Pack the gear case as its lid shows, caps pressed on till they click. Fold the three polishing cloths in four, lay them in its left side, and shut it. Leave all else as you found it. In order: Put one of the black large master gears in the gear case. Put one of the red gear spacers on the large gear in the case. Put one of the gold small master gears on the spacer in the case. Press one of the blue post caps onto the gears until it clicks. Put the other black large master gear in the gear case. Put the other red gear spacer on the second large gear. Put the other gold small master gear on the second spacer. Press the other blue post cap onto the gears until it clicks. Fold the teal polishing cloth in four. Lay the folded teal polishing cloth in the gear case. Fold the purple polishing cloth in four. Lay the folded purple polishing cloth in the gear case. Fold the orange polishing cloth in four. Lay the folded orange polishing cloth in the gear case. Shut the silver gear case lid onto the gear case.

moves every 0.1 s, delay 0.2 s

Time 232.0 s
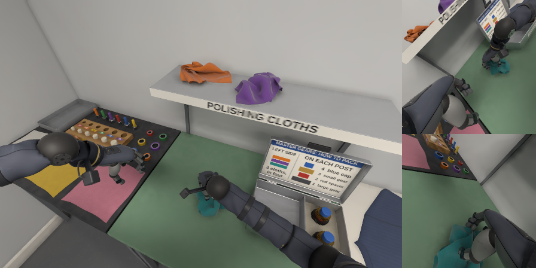C543 R507665345500600500477500597048t515515624i524578625m506578625r490540566l479539559e579623274 L447617332500600500431500428046t515484624i523423626m506422625r490460566l478460559e371557263 E500543

Rt500504500i500495500m500495500
Rt500504500i500495500m500495500
Rt500504500i500495500m500495500
Rt500504500i500495500m500495500
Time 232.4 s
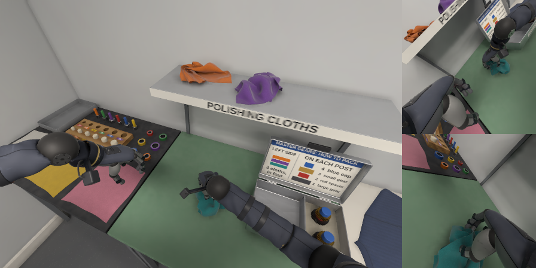C543 R507665345500600500477500597037t515520624i524572625m506572625r490540566l479539559e579623274 L447617332500600500431500428046t515484624i523423626m506422625r490460566l478460559e371557263 E500543

Rt500504500i500495500m500495500
Rt500504500i500495500m500495500
Rt500504500i500495500m500495500
Rt500505500i500495500m500495500
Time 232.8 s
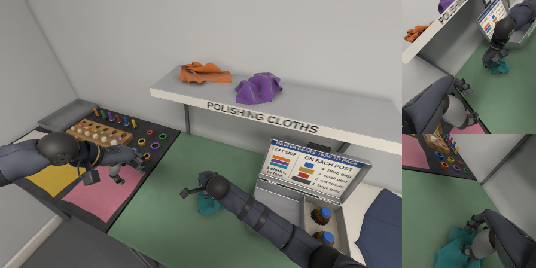C543 R507665345500600500477500597026t515524624i524565625m506565625r490540566l479539559e579623274 L447617332500600500431500428046t515484624i523423626m506422625r490460566l478460559e371557263 E500543

Rt500505500i500495500m500495500
Rt500505500i500495500m500495500
Rt500505500i500494500m500495500
Rt500505500i500494500m500495500
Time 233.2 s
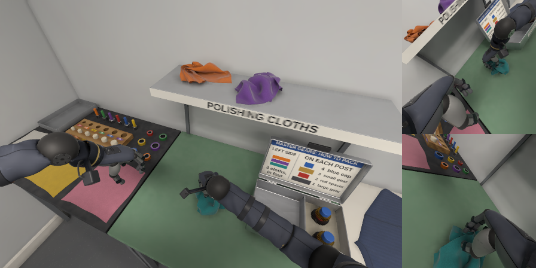C543 R507665345500600500477500597016t515529624i524560626m506560625r490540566l479539559e579623274 L447617332500600500431500428046t515484624i523423626m506422625r490460566l478460559e371557263 E500543

Rt500505500i500494500m500494500
Rt500505500i500494499m500494500
Rt500506499i500494498m500494499
Rt500508499m500494499
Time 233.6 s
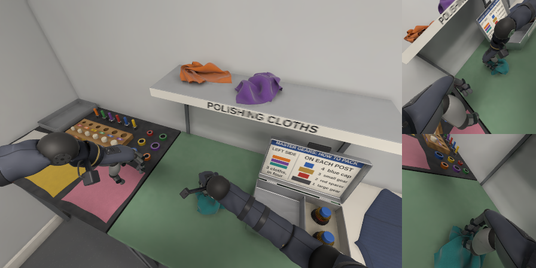C543 R507665345500600500477500597005t515534625i524554626m506554626r490540566l479539559e579623274 L447617332500600500431500428046t515484624i523423626m506422625r490460566l478460559e371557263 E500543

Rt500512497i498495499m500494497
Rt502523492i496490497m499489494r500500497l500500498
Rt503533486i494485494m498484490
Rt503534485i495483493r500500497l501500497
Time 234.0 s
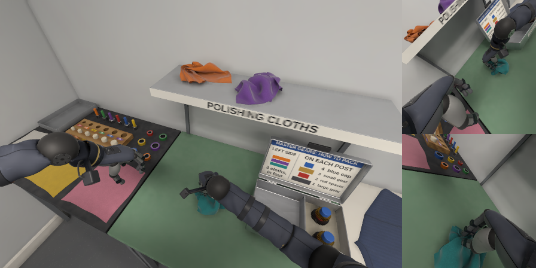C543 R507665345500600500477500597002t516534626i525551626m507551627r490540566l479539559e579623274 L447617332500600500431500428046t515484624i523423626m506422625r490460566l478460559e371557263 E500543

Ri494485493m497483490r500500497
Rl501501498
Rr500500497l500500498
Rl500500498
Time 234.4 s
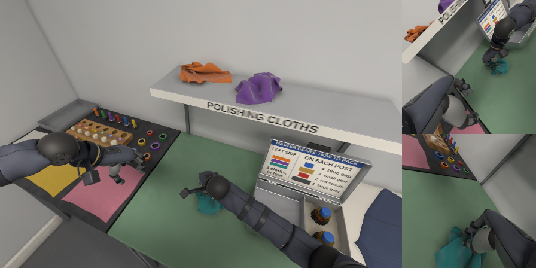C543 R507665345500600500477500597001t515534626i523549625m506551627r490540562l479539556e579623274 L447617332500600500431500428046t515484624i523423626m506422625r490460566l478460559e371557263 E500543

Rr500501497l500500498
R500499500l500501498
R501494499r500501497l500501498
R501488499500499500500e504496505
R501482499r500501498l500501499e505494507
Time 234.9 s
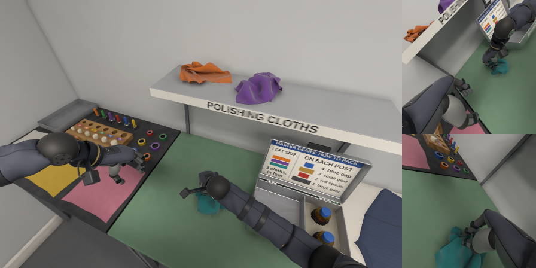C543 R507664345500600500477500597001t515534626i523549625m508551627r490541558l479540553e579623274 L447617332500600500431500428046t515484624i523423626m506422625r490460566l478460559e371557263 E500543

R501476498500499500500l500501499
R501471498r499502499l500501499
R501468498500499499500
R502466498499498499500
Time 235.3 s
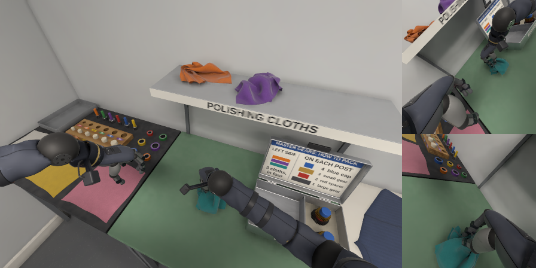C543 R508656344500600500476499597001t515534626i523549625m508551627r490542556l478541551e581621276 L447617332500600500431500428046t515484624i523423626m506422625r490460566l478460559e371557263 E500543

R502465498499498500500
R502465498500498500500
R502465498500498500500
R502465497500497500500
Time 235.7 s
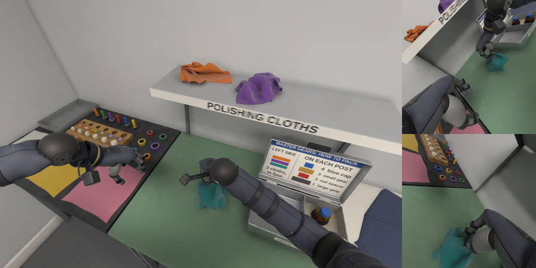C543 R509641343500600500474500597001t515534626i523549625m508551627r489543556l478542551e581619280 L447617332500600500431500428046t515484624i523423626m506422625r490460566l478460559e371557263 E500543

R502465497500496500500
R502465497500497500500e500487517
R502465498499497500500
R502465498499497500500
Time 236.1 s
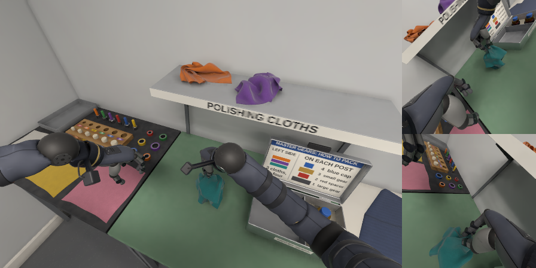C543 R509625342500600500469499595001t515534626i523549625m508551627r489543556l478542551e581615285 L447617332500600500431500428046t515484624i523423626m506422625r490460566l478460559e371557263 E500543

R502465497500496500500
R502465497500496500500
R502465497500497500500
R502465497500497500500e497481518
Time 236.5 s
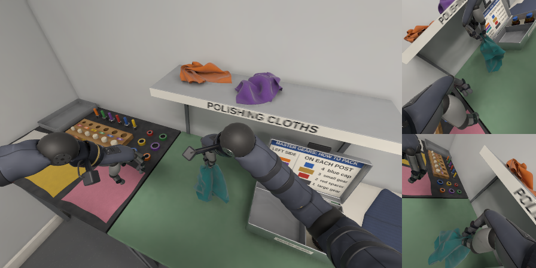C543 R510611341500600500465500594001t515534626i523549625m508551627r489543556l478542551e580609292 L447617332500600500431500428046t515484624i523423626m506422625r490460566l478460559e371557263 E500543

R502467497500497500500e505473520
R503469497500497499500e509470520
R503472497499497500500e509471517
R502475498499498500500e509473514
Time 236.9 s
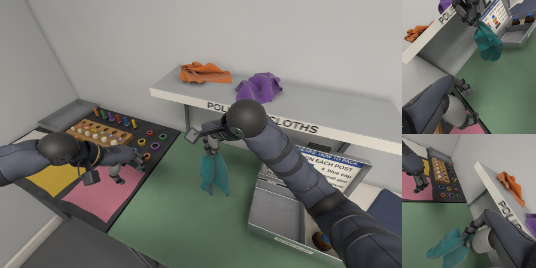C543 R511595340500600501460499592001t515534626i523549625m508551627r489543556l478542551e580600300 L448617332500600500431501428046t515484624i523423626m506422625r490460566l478460559e371557263 E500543

R502478499500498500500e509474512
R501481498e510475510
R501484498500499500500e509477508
R501487499500499500500e507482505
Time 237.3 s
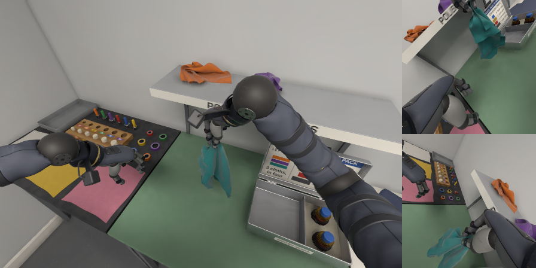C543 R512584339500600500457500590001t515534626i523549625m508551627r489543556l478542551e584588307 L447617332500600500431500428046t515484624i523423626m506422625r490460566l478460559e371556263 E500543

R501491499e506487503
R501495500
hold
hold
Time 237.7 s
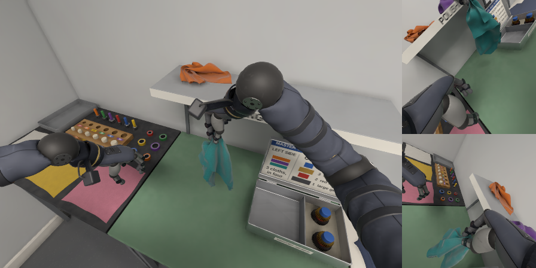C543 R512580338500600500456500590001t515535626i523549625m508551627r489543556l478542551e587580309 L447617332500600500431501428046t515484624i523423626m506422625r490460566l478460559e371557263 E500543

hold
hold
hold
hold
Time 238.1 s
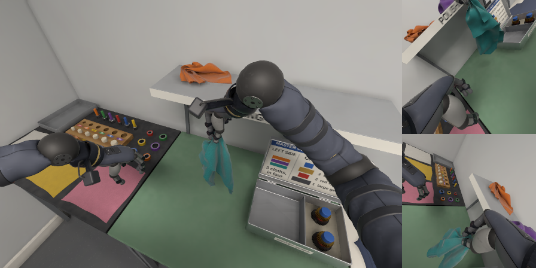C543 R513579338500600500456500590001t515534626i523549625m508551627r489543556l478542551e587580309 L447617332500600500431500428046t515484624i523423626m506422625r490460566l478460559e371557263 E500543

hold
hold
hold
hold
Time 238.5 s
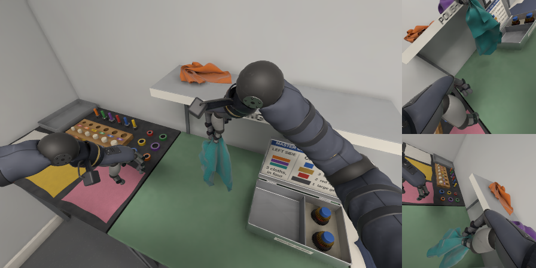C543 R513579338500600500456500590001t515535626i523549625m508551627r489543556l478542551e587580309 L447617332500600500431500428046t515484624i523423626m506422625r490460566l478460559e371557263 E500543

hold
hold
hold
hold
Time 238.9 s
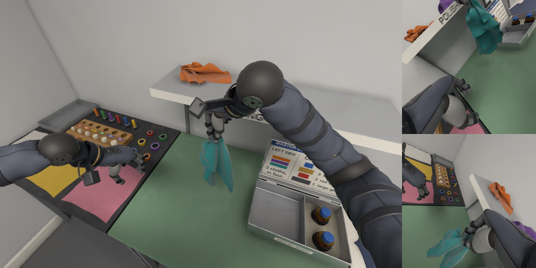C543 R513579338500600500456500590001t515534626i523549625m508551627r489543556l478542551e587580309 L447617332500600500431500428046t515484624i523423626m506422625r490460566l478460559e371557263 E500543

hold
hold
hold
hold
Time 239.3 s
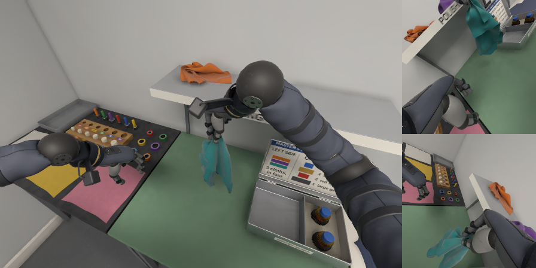C543 R513579338500600500456500590001t515535626i523549625m508551627r489543556l478542551e587580309 L447617332500600500431500428046t515484624i523423626m506422625r490460566l478460559e371557263 E500543

hold
hold
hold
hold
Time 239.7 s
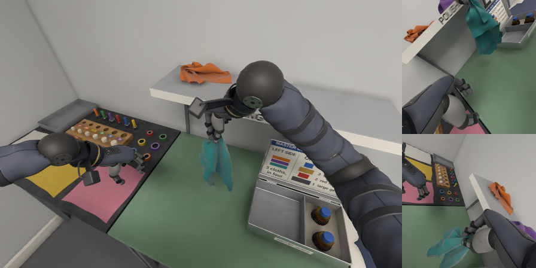C543 R513579338500600500456500590001t515535626i523549625m508551627r489543556l478542551e587580309 L447617332500600500431500428046t515484624i523423626m506422625r490460566l478460559e371557263 E500543

hold
hold
hold
hold
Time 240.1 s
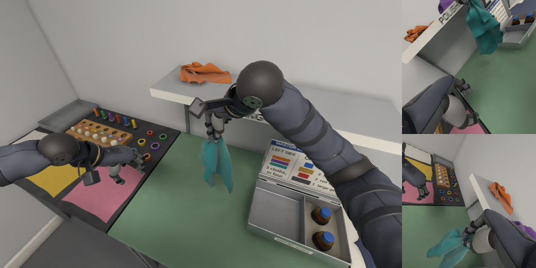C543 R513579338500600500456500590001t515535626i523549625m508551627r489543556l478542551e587580309 L447617332500600500431500428046t515484624i523423626m506422625r490460566l478460559e371557263 E500543

hold
hold
hold
hold
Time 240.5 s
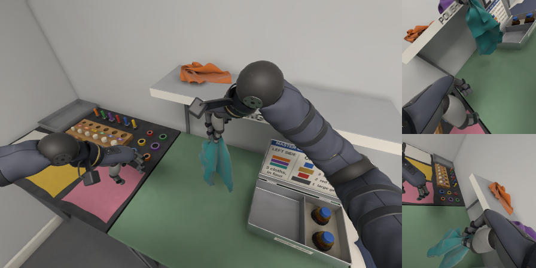C543 R513579338500600500456500590001t515534626i523549625m508551627r489543556l478542551e587580309 L447617332500600500431500428046t515484624i523423626m506422625r490460566l478460559e371557263 E500543

hold
R495503494e502496501
R490507488e504492502
R486511484e505488503
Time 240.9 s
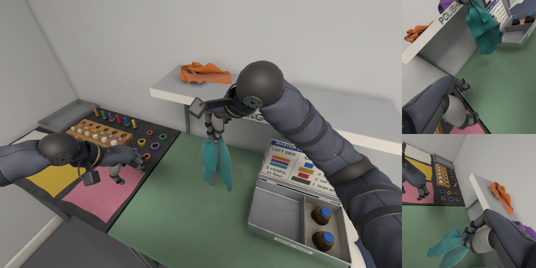C543 R512580338500600500456500590001t515535626i523549625m508551627r489543556l478542551e587580309 L447617332500600500431500428046t515484624i523423626m506422625r490460566l478460559e371557263 E500543

R484514482e504488503
R484517481e500491503
R484519482e494501502
R484521485e490509501
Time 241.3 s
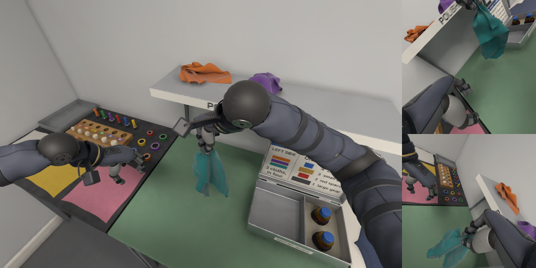C543 R506585331500600501456500590001t515534626i523549625m508551627r489543556l478542551e588575311 L447617332500600500431501428046t515484624i523423626m506422625r490460566l478460559e371557263 E500543

R485521487
R487522490
R489522493
R491522495500499501500
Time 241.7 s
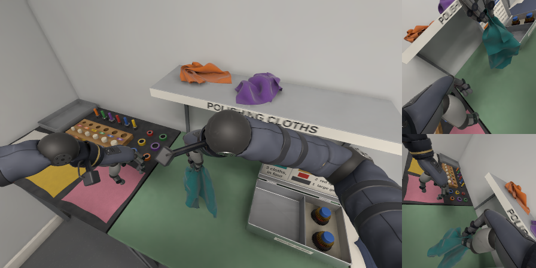C543 R500593325500600500456500590001t515534626i523549625m508551627r489543556l478542551e585577311 L447617332500600500431500428046t515484624i523423626m506422625r490460566l478460559e371557263 E500543

R492523498
R494525502500500500500
R496525505500501500500
R498526508
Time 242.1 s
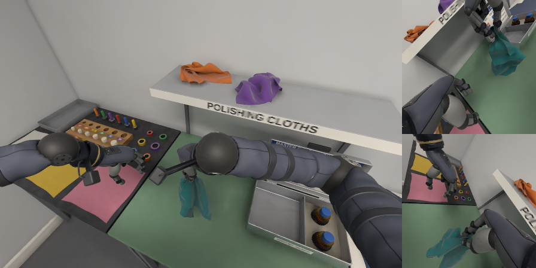C543 R496603323500600500456500590001t516534626i523549625m508551627r489543556l478542551e582583309 L447617332500600500431500428046t515484624i523423626m506422625r490460566l478460559e371557263 E500543

R499527509500501500500
R499527510
R498526511500501500500e503508495
R498525513e502506496
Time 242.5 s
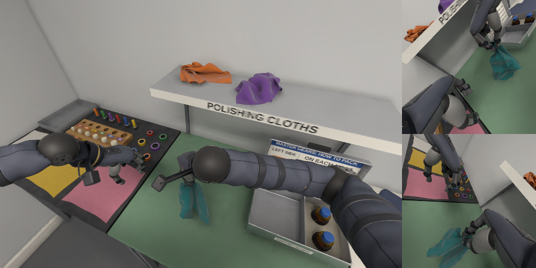C543 R494616327500600500457500590001t515534626i523549625m508551627r489543556l478542551e583589307 L447617332500600500431501428046t515484624i523423626m506422625r490460566l478460559e371557263 E500543

R498524514e501507496
R499522516500501501500e500507496
R499522517e499506496
R499522518501501500500
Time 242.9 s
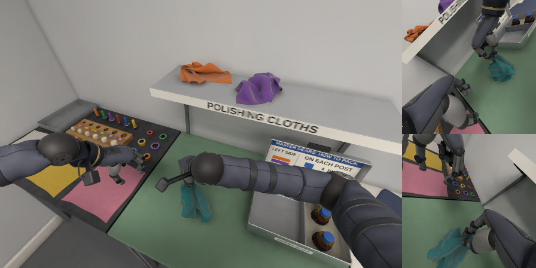C543 R493627332500600500458501591001t515534626i523549625m508551627r489543556l478542551e584592305 L447617332500600500431500428046t515484624i523423626m506422625r490460566l478460559e371557263 E500543

R499522518501501500500
R499521519
R499520520500501500500
R500520520
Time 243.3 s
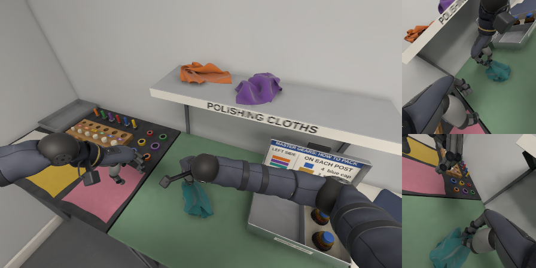C543 R493636340500600500459500591001t515534626i523549625m508551627r489543556l478542551e583595303 L447617332500600500431501428046t515484624i523423626m506422625r490460566l478460559e371557263 E500543

R500520520500501500500
R499519520
R498518520501501501500
R498518521501502501500
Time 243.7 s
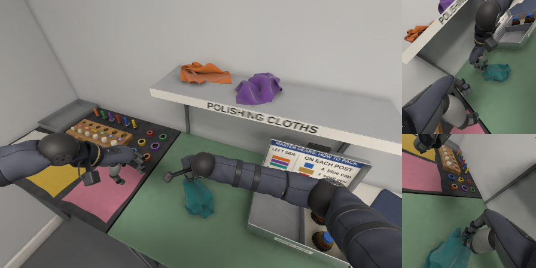C543 R492646350500600499460501592001t515534626i523549625m508551627r489543556l478542551e580597303 L447617332500600500431500428046t515484624i523423626m506422625r490460566l478460559e371557263 E500543

R498518522e488500503
R499517522
R499517522500501500500
R499516523
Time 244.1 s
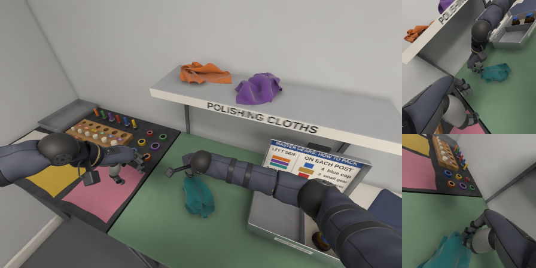C543 R491654359500600500462500592001t515534626i523549625m508551627r489543556l478542551e575598303 L447617332500600500431500428046t515484624i523423626m506422625r490460566l478460559e371557263 E500543

R499515524501501500500
R499514524
R499513524
R500511523
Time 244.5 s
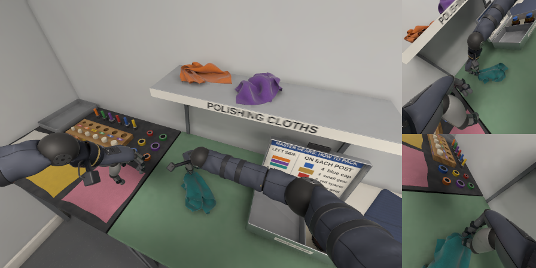C543 R491661368500600499463501593001t515534626i523549625m508551627r489543556l478542551e568598304 L447617332500600500431500428046t515484624i523423626m506422625r490460566l478460559e371557263 E500543

R500510522
R500508520
R500507517
R500506514e482494504
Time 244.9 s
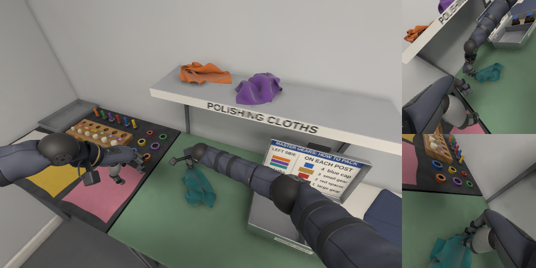C543 R490666379500600500463500593001t515534626i523549625m508551627r489543556l478542551e559597305 L447617332500600500431500428046t515484624i523423626m506422625r490460566l478460559e371557263 E500543

R500504511e485492504
R500502507e491495502
hold
hold
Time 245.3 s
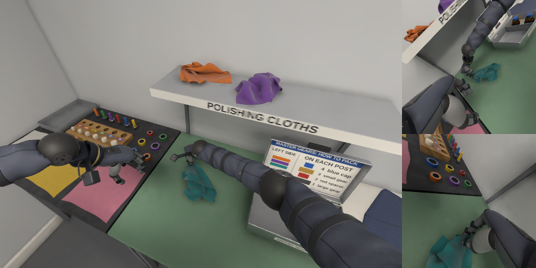C543 R490669385500600500463500593001t515534626i523549625m508551627r489543556l478542551e551594306 L448617332500600500431501428046t515484624i523423626m506422625r490460566l478460559e371557263 E500543

R501499500500501500500
hold
hold
R501496496 L501500500499499498500t500504500i500495500m500496500
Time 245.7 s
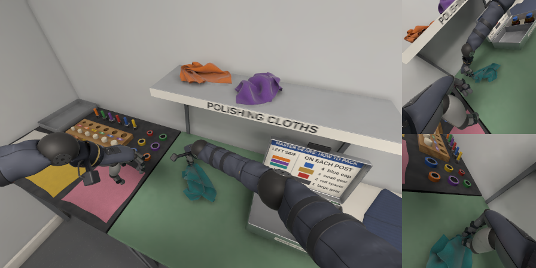C543 R490669385500600500464500593001t515534626i523549625m508551627r489543556l478542551e550594307 L447617332500600500431500428046t515484624i523423626m506422625r490460566l478460559e371557263 E500543

R502491491500501500500 L502501499498497496500t500509500i500490500m500491500
R503486486500503500500 L502501498498496494500t500509500
R504483482500503500500 L503501498497495493500
R505479479500504500500 L503502498497495492500
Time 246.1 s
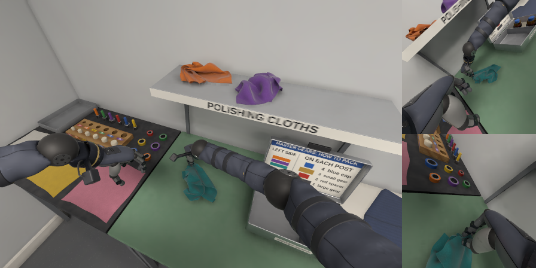C543 R491666383500600500465500594001t515534626i523549625m508551627r489543556l478542551e554594307 L448617332505600499433502426058t515489624i523416626m506416625r490460566l478460559e371557262 E500543

R506476478500504500500 L503502498497495492500
R506474479499505500500 L502502498497495492500
R506473480499506500500e520494501 L502502499497495491500
R507471480500506500500e518493502 L503502499496495491500
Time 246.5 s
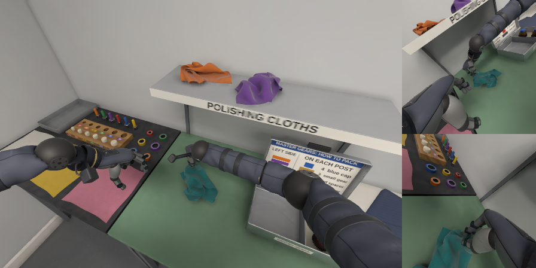C543 R493656374500600501471499596001t515534626i523549625m508551627r489543556l478542551e566594307 L450618331517598495439506421065t515493624i523413626m506414625r490460566l478460559e370557260 E500543

R508471481499507500500e515493501 L503502498496494492500
R508470482499509500500e511494501 L503502498497494492500
R508470481499509499500e509494502 L503503498497495492500
R507469481499508499500e508493502 L502503498497495492500
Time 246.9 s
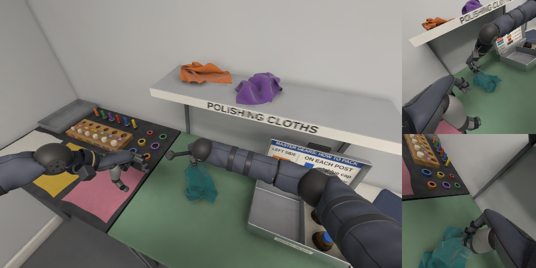C543 R496644365499600501481499598001t515534626i523549625m508551627r489543556l478542551e575592307 L451619330530595492447509416065t515493624i523413626m506414625r490460566l478460559e369558258 E500543

R507468483499508500500e506492503 L502502498497495492500
R508468484499509500500e505491503 L503502498497495492500
R508469485499509500500e502491504 L503503498496495492500
R508468487500509499500e501490505 L503502498496495492500
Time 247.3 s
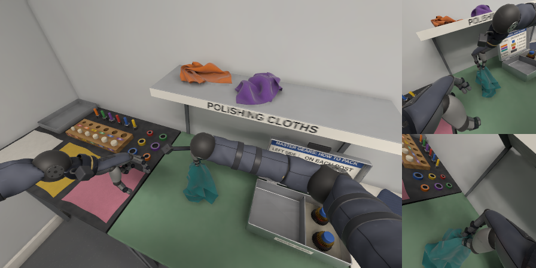C543 R500630357500600500494500600001t515534626i523549625m508551627r489543556l478542551e579589308 L453620329542590490455512411065t515493624i523413626m506414625r490460566l478460559e369559256 E500543

R508467488499508499500e499489506 L503503498497495492500
R507467490499509500500e497488506 L503502498497495492500
R507467492499510500500 L503502498497494492500
R507466493499510499500e495483508 L503503498497494492500
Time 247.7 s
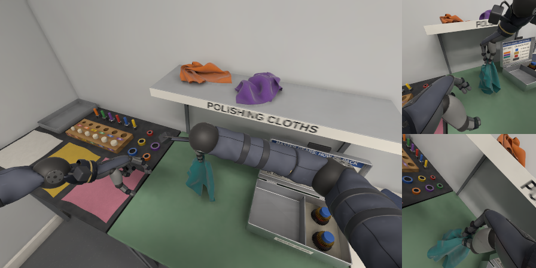C543 R504616352500600500508500600001t514534626i523549625m508551627r489543556l478542551e580585309 L455620328554584490463512408065t515493624i523413626m506414625r490460566l478460559e369559255 E500543

R507466495500511499500e497473511 L503503498497495492500
R507466495500512500500e498464512 L502503498497495492500
R507466495499512500500e499461511 L502503498497495492500
R507466495499511499500e499459509 L503502498496495492500
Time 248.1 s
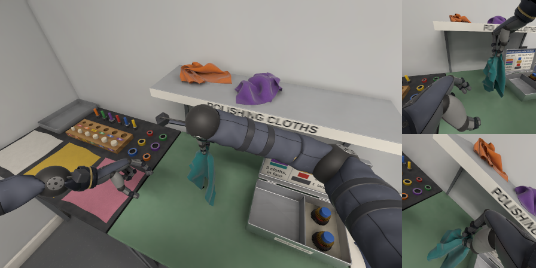C543 R507603349500600501522499598001t514534626i523549625m508551627r489543556l478542551e578577313 L456622328563577491472512405065t515493624i523413626m506414625r490460566l478460559e368561254 E500543

R506467496499511499500e500454507 L503502497496495492500
R505469497500510500500e500453503 L503503497497495492500
R505472497500509500500e501455501 L503503497497495492500
R504475497500508500500e500462499 L504502498497495492500
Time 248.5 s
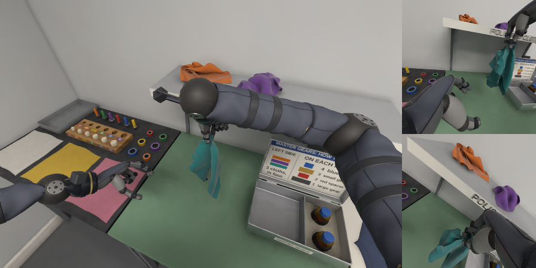C543 R510587347500600500541500591001t514534626i523549625m508551627r489543556l478542551e578559317 L458622327574567492481509402065t515493624i523413626m506414625r490460566l478460559e368562252 E500543

R504477498499507500500e498469498 L504503498497495492500
R503481499499506500500e497476498 L504503498497495492500
R502485499500505500500e499478497 L504503497497495492500
R501489499500504500500e498485498 L504503497497495492500
